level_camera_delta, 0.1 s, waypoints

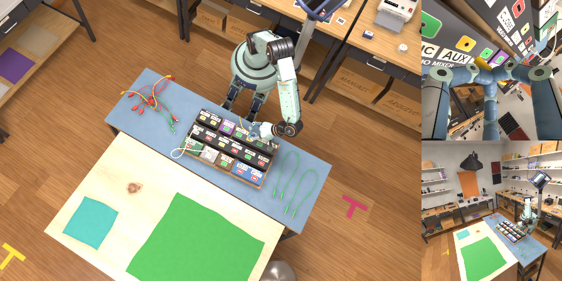R 230 1518 664, -70 70 17, -69 -71 11, 0, tips 0 -7 131, 8 3 135, -8 2 135. Base. Camera 1626, 2 92 38, 100 -2 0

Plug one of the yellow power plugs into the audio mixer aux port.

R501507499501499500525t500519483i470485464m531485463 B500500500
